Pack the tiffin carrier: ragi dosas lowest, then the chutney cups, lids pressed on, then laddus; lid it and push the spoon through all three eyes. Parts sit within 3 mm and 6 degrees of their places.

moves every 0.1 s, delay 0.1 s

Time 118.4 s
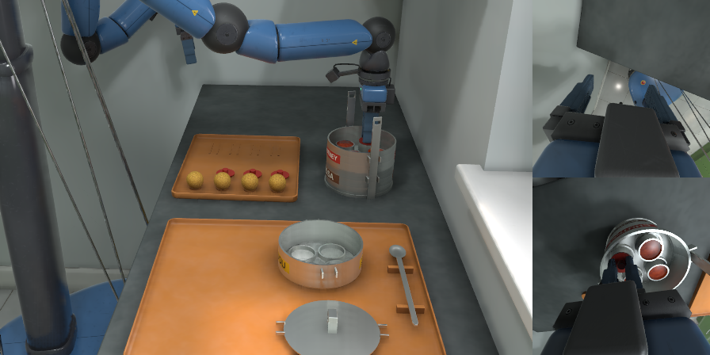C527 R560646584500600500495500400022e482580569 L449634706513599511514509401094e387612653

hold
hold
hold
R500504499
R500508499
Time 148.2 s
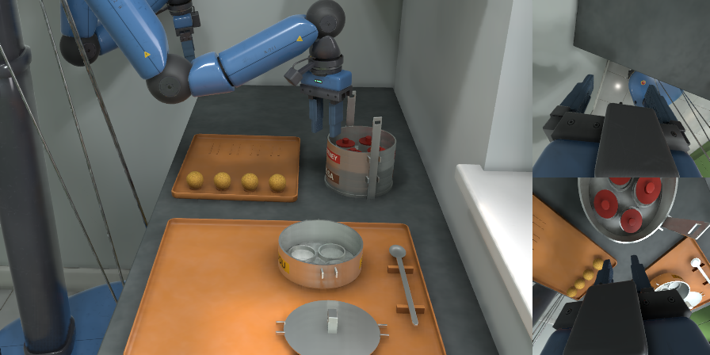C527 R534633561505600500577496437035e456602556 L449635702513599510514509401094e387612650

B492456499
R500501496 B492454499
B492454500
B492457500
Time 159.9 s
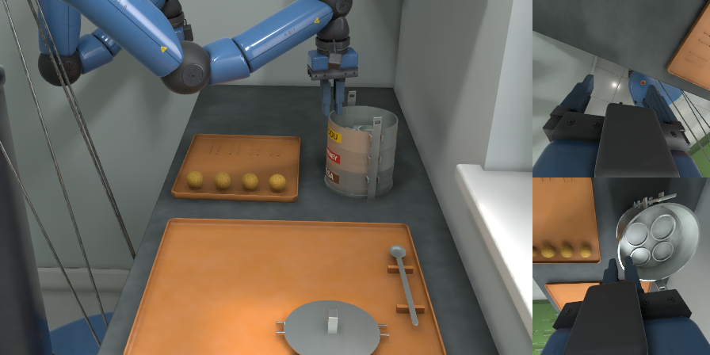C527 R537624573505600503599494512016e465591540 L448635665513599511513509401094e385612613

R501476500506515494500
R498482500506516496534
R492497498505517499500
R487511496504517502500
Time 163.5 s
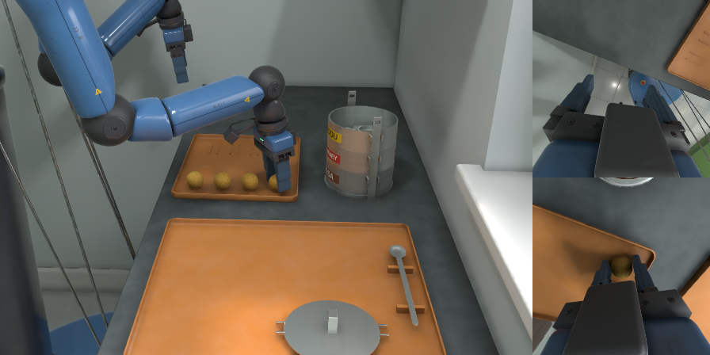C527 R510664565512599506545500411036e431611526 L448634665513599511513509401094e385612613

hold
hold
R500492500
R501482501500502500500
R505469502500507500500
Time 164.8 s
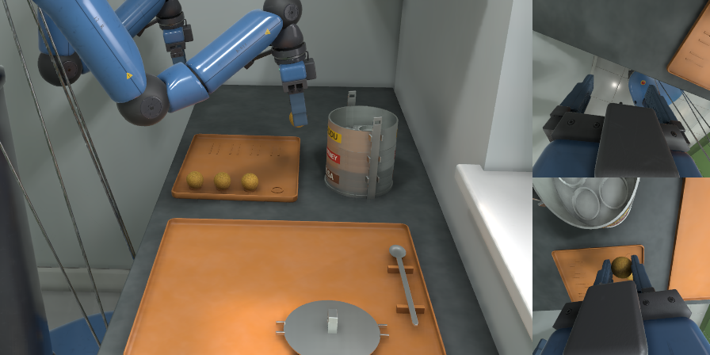C527 R521627569518598502501502400036e446604534 L448634665513599511513509401094e385612613

R538490502500517502500
R543497502499516503500
R544499502499516503500
R546499501499517502500
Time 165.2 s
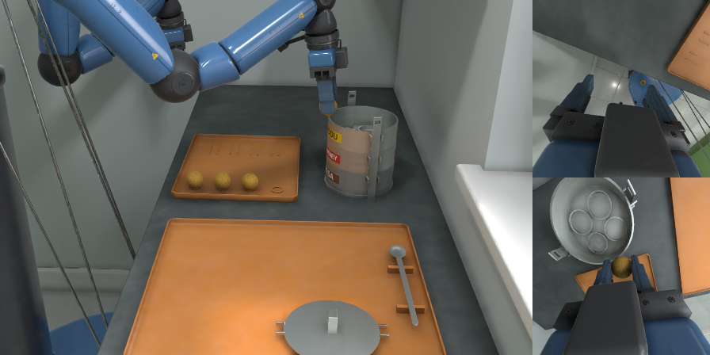C527 R538623570514599497475501403036e460595539 L448635665513598511513509401094e385612613

R545500502500517500500
R543500502500516499500
R538500502500514499500
R525503501500509499500
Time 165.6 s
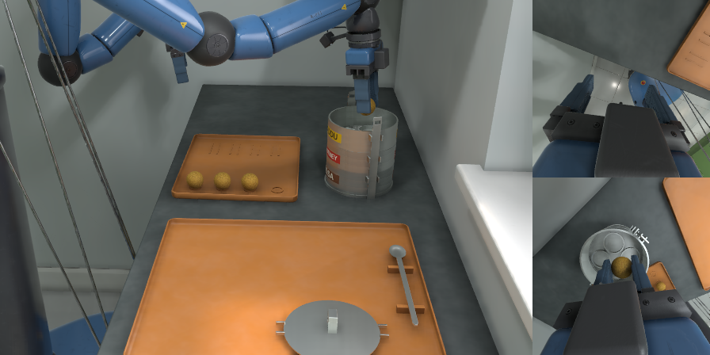C527 R558622570511599493451499413036e476578544 L448634665513598511513509401094e385612613

R512507500500505499500
R505505500
hold
hold
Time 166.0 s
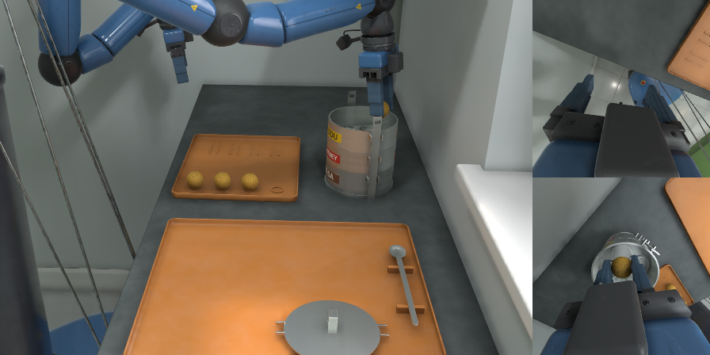C527 R563624571512599492445499416036e482570545 L448635665513599511513509401094e385612613

hold
hold
R500509500
R500518500
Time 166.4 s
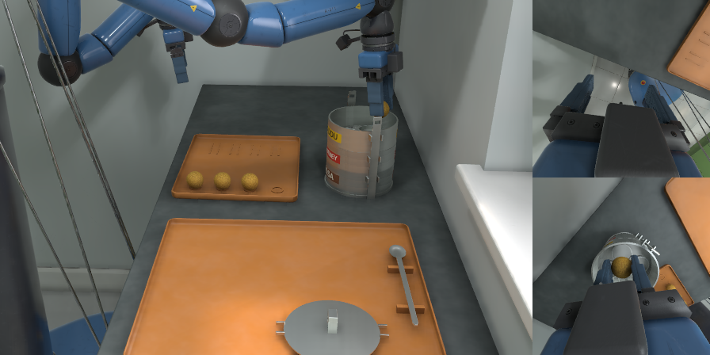C527 R563625571512599492445500416036e482570545 L448635665513599511513509401094e385612613

R500525500501500500500
R500527500
R500522500500500500500
R500513500500500500507
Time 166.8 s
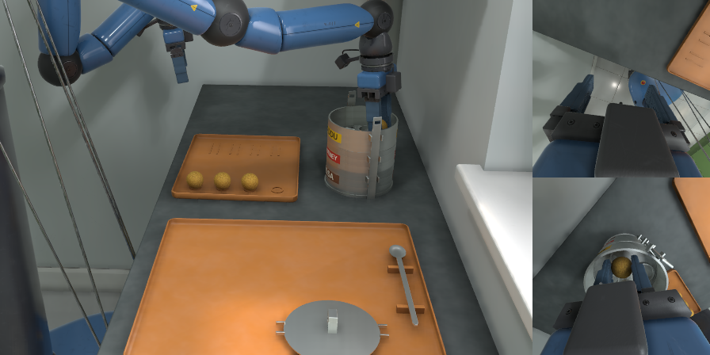C527 R563636570511599493445500416036e482570545 L448634665513599511513509401094e385612613

R500506500
hold
hold
hold
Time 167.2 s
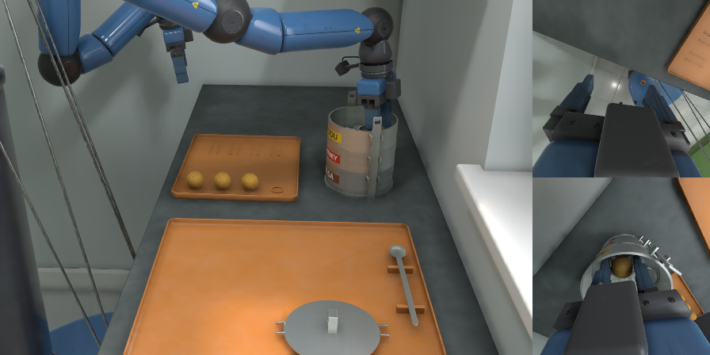C527 R563638571512599493445500416043e483568545 L448635665513599511513509401094e385612613

hold
R500491500
R500480500
R499465500
R496457500500500501508
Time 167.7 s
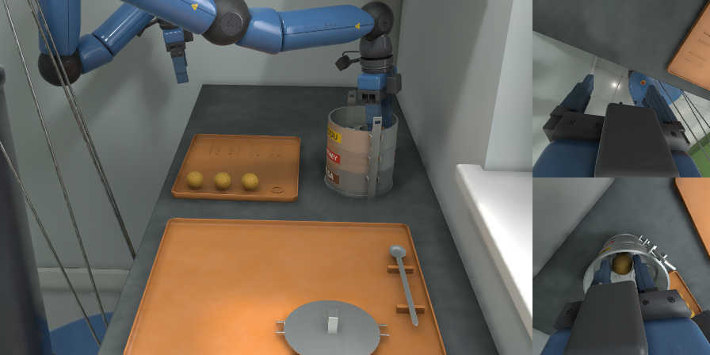C527 R563634571512599493445500416043e482569545 L448635665513599511513509401094e385612613

R482467499
R464485498501500502500
R452501497
R449509497501500501500
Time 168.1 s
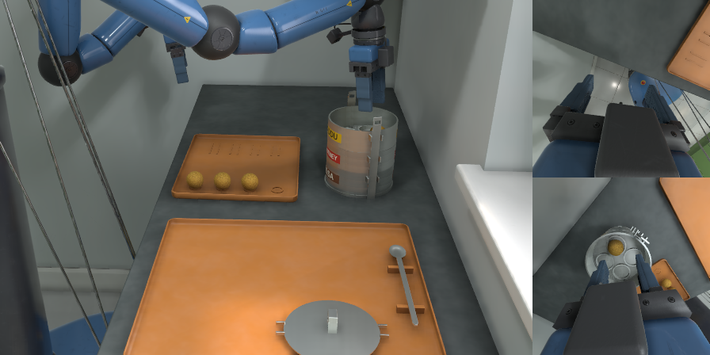C527 R555621570510599494445500416051e477578543 L448635665513599511513509401094e385612613

R448513498502500500500
R448513498503500498500
R448514498504500498500
R448515498504500498500
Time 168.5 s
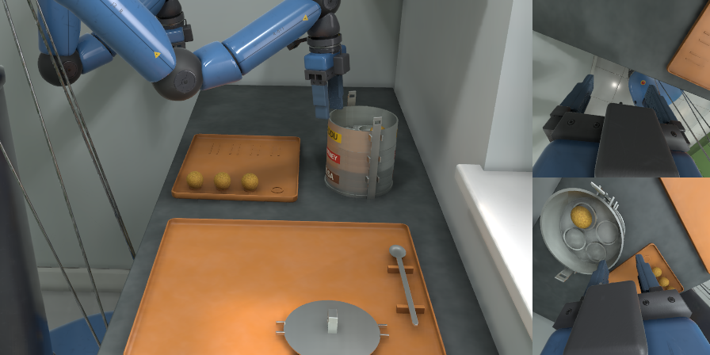C527 R533625569512599497445504416051e459596539 L448635665513599511513509401094e385612613

R449517498503500499500
R449519499502500501500
R449519499502499502500
R450519499501499503500
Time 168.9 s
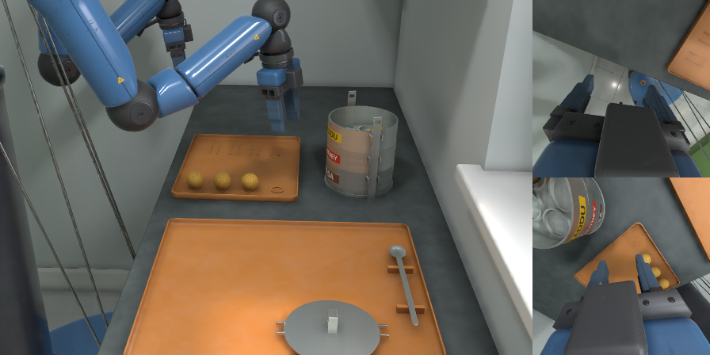C527 R510632569514599502446509417051e439607532 L448634665513599511513509401094e385612613

R450519499500500504500
R449519498500500504500
R449519498500500505500
R450519498499500506500
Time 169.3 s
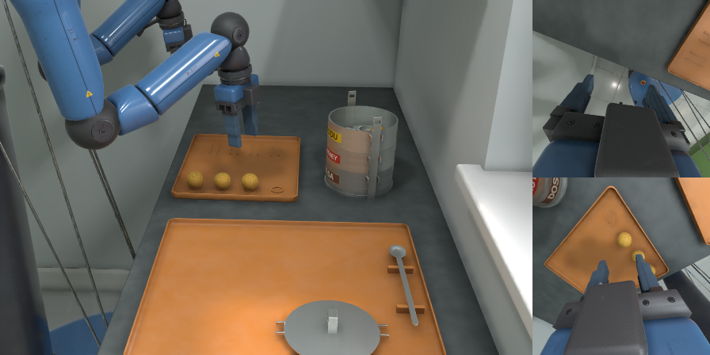C527 R488641568510599503446508416051e422612524 L448635665513599511513509401094e385612613

R453519498498500506500
R458518498498500505500
R473516499499500504500
R488513499
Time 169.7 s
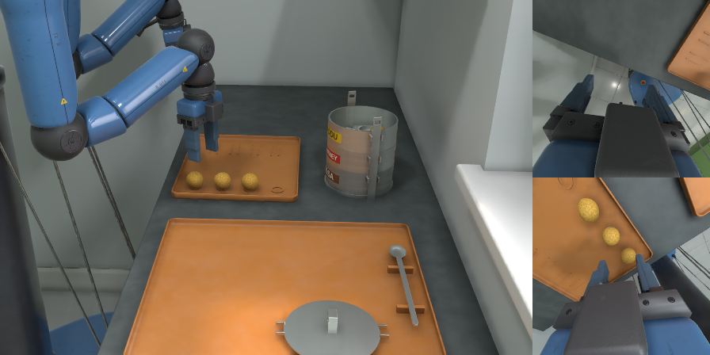C527 R467649568502600500445501416051e410614515 L448634665513599511513509401094e385612613

R497508500
hold
R500500500
hold
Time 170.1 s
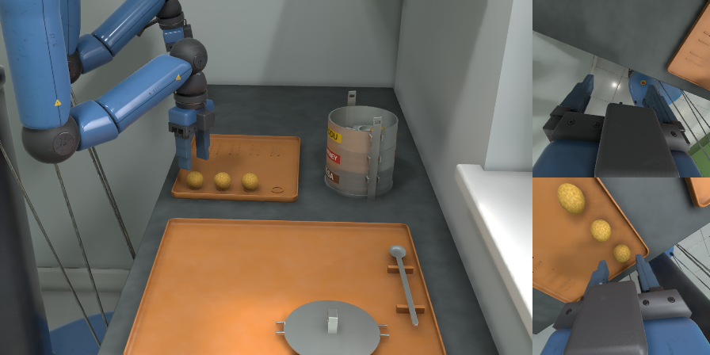C527 R464653568500600500445500416051e408614514 L448635665513599511513509401094e385612613

hold
R500506500
R500513500
R500520500
R500524500
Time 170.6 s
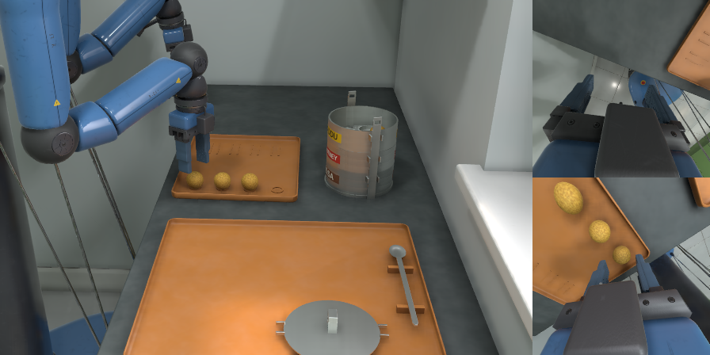C527 R464656568500600500445500416051e408614513 L448634665513599511513509401094e385612613

R499520500
R499512500
R500505500
hold
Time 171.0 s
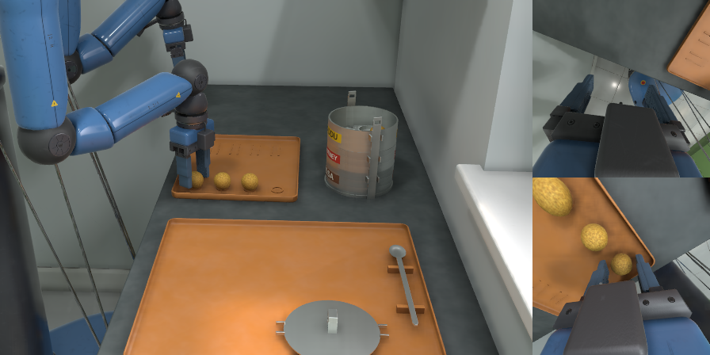C527 R464664568500600500445500416051e407613512 L448634665513599511513509401094e385612613

hold
R500500500500500500483
hold
hold
hold
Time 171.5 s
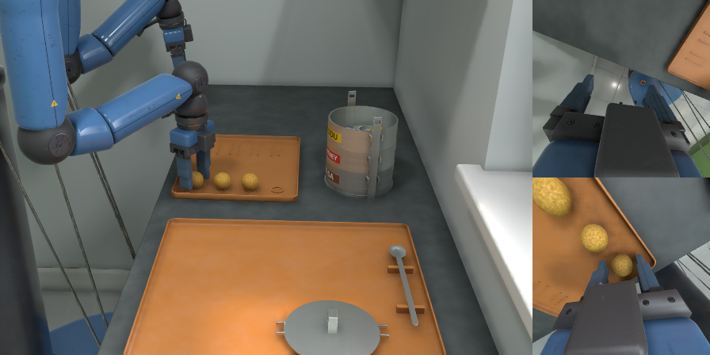C527 R464664568500600500445500416048e407613512 L448634665513599511513509401094e385612613

hold
hold
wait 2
R501491500
R506481500
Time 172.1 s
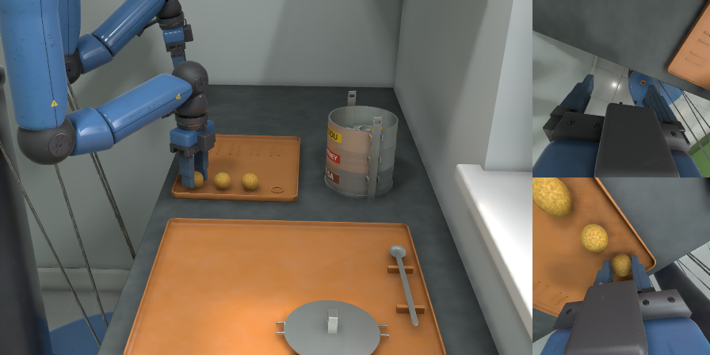C527 R464664568500600500445500416036e407613512 L448635665513599511513509401094e385612613

R519472501
R533468501500500499500
R542468502501500498500
R545471502502500497500
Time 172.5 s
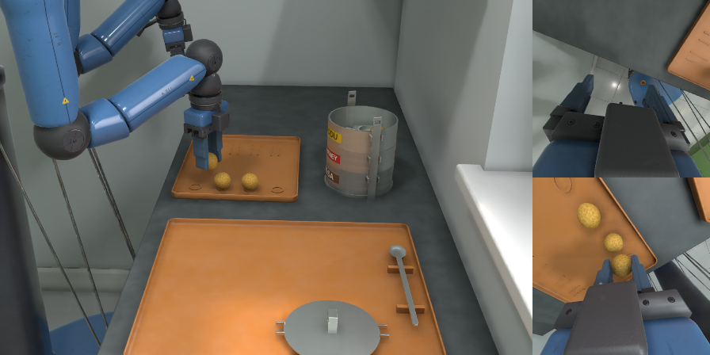C527 R474652568501600501445501416036e412614517 L448634665513598511513509401094e385612613

R546471502503500495500
R547471502503500494500
R547471502503500493500
R546471503503500494500
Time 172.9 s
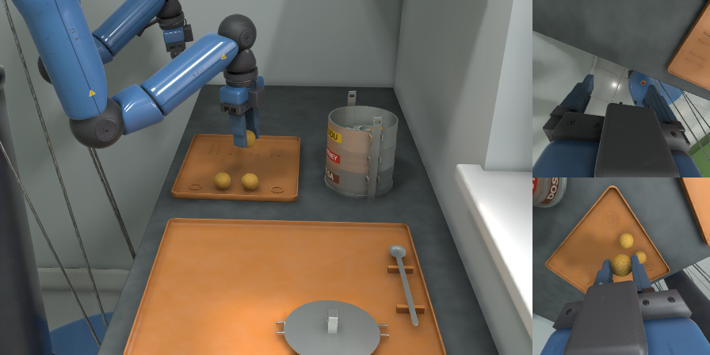C527 R495639569508600505446509416036e426612526 L448634665513598511513509401094e385612613

R546471503502500494500
R547472503501500495500
R547476505
R547481509499501500500
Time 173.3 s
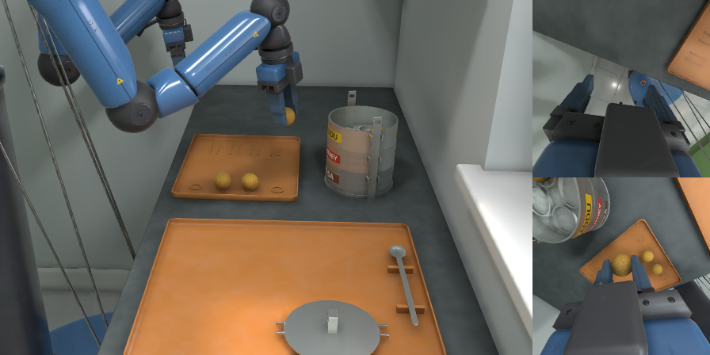C527 R516627570516598508447515417036e441607532 L448634665513598511513509401094e385612613

R546489515497500505500
R545496520496500508500
R542499520496500508500
R537500518496500508500
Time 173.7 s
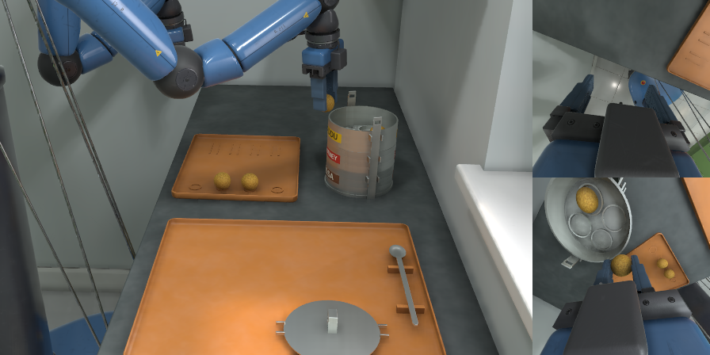C527 R536623577507600503446507416036e462593541 L448634665513598511513509401094e385612613

R525503513497500505500
R514506507499500502500
R505505503
R501501501
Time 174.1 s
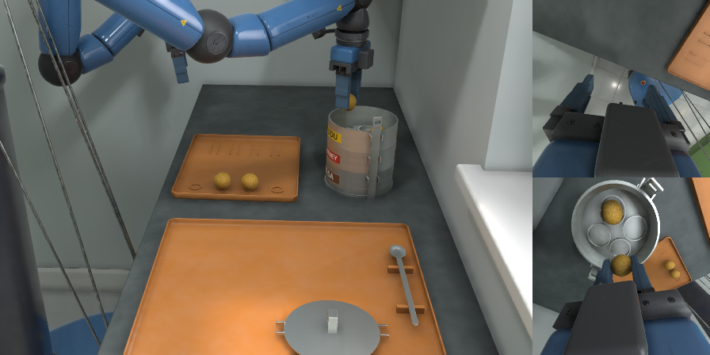C527 R546624581499600500446500416036e475578547 L448635665513599511513509401094e385612613

hold
hold
hold
R500509500
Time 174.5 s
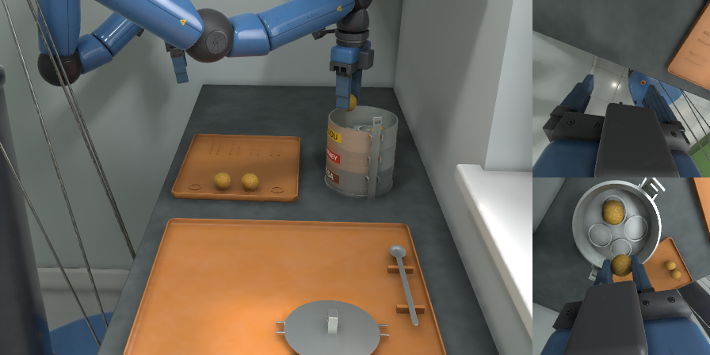C527 R546625581500600500446500416036e475578547 L448634665513599511513509401094e385612613

R499519500
R499526500
R500528500
R500522500
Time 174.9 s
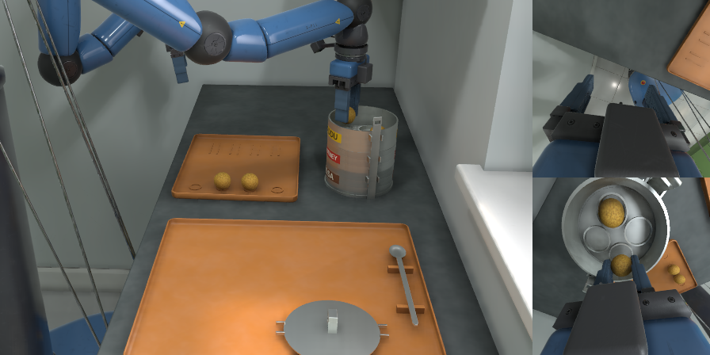C527 R546634581500600500446500416036e475579547 L448634665513599511513509401094e385612613

R500514500500500500507
R500506500
hold
hold
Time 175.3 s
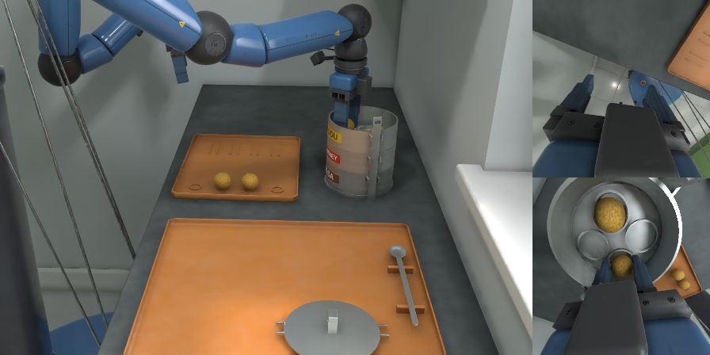C527 R546639581500600500446500416043e475579547 L448634665513599511513509401094e385612613

hold
hold
R500491500
R500480500
R500466500500498499500
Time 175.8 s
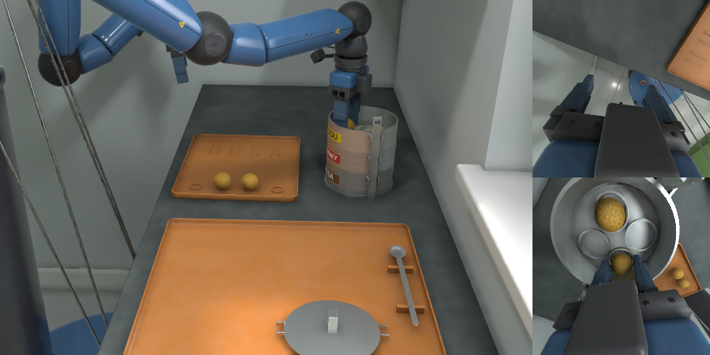C527 R546636581500600500446500416043e474579547 L448635665513599511513509401094e385612613

R498458499499495499508
R487468494499489498500
R475485488499485497500
R465502482499484495500
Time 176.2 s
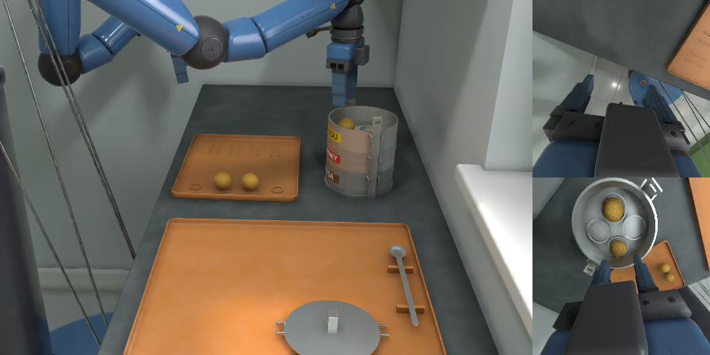C527 R543622580503600499456501410050e473581546 L448635665513599511513509401094e385612613

R459512479500484494500
R456519479500484495500
R456522481499484496500
R457526485498484498500
